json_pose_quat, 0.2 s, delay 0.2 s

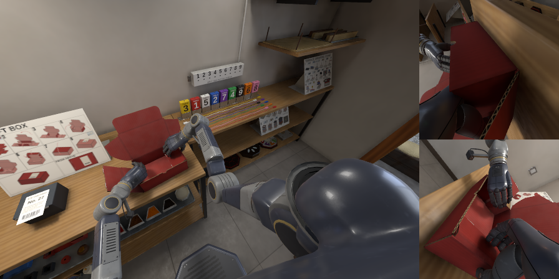R 606 -97 883, 30 10 -95, -4 99 10, 49, tips 15 16 124, 21 81 125, 4 79 125, -12 78 122, -27 80 109. L 600 110 868, 88 15 -44, -17 98 0, 0, tips 10 -40 122, 20 -52 124, 3 -53 126, -12 -54 121, -28 -50 109. Base. Head -28 46. Camera 99 -39 1475, 62 -32 -72, -47 -88 0
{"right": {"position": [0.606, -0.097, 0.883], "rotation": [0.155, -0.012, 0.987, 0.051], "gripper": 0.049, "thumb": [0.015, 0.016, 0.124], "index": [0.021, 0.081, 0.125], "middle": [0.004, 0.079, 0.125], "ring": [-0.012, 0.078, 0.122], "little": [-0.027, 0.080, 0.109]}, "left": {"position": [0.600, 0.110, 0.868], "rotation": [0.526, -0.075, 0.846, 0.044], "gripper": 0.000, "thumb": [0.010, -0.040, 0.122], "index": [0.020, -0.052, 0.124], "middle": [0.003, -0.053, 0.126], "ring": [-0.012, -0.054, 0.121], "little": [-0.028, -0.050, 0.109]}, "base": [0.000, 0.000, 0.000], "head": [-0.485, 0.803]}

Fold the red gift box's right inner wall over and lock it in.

{"right": {"position": [0.610, -0.099, 0.868], "rotation": [0.199, -0.036, 0.979, -0.036], "gripper": 0.033, "thumb": [0.015, 0.027, 0.122], "index": [0.021, 0.073, 0.125], "middle": [0.004, 0.075, 0.124], "ring": [-0.012, 0.074, 0.122], "little": [-0.027, 0.075, 0.109]}, "left": {"position": [0.600, 0.109, 0.853], "rotation": [0.535, -0.070, 0.841, 0.045], "thumb": [0.019, -0.068, 0.108], "index": [0.020, -0.037, 0.117], "middle": [0.004, -0.043, 0.121], "ring": [-0.012, -0.050, 0.119], "little": [-0.028, -0.051, 0.109]}}
